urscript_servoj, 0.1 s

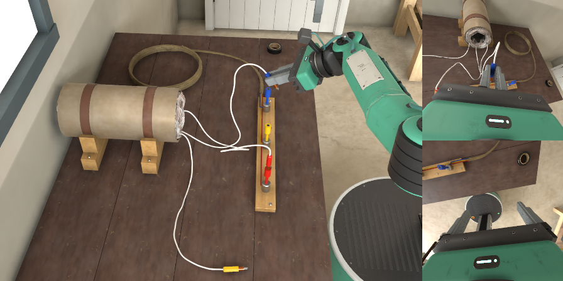R joints 101 54 -89 128 -78 94 -105, 437 -212 262, -1 0 -100, -1 -100 0, 110. L joints 104 47 -108 134 35 -63 93, 561 111 255, 77 -29 -58, -28 -95 10, 11. Torso joints 632. Base. Camera 627 1022 968, 6 -70 -72, -100 -8 -1
servoj([1.7686, 0.9418, -1.5495, 2.2300, -1.3620, 1.6444, -1.8363]) # right
rq_move(0) # right
servoj([1.8087, 0.8201, -1.8835, 2.3415, 0.6046, -1.0971, 1.6202]) # left
rq_move(229) # left
set_torso([0.632])
set_base([0.000, 0.000, 0.0000])

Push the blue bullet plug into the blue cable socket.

servoj([1.7663, 0.9426, -1.5508, 2.2308, -1.3647, 1.6422, -1.8366]) # right
servoj([1.6868, 0.6995, -1.8862, 2.3295, 0.2958, -1.1789, 1.7392]) # left
rq_move(255) # left
set_torso([0.633])
set_base([0.000, 0.000, -0.0003])
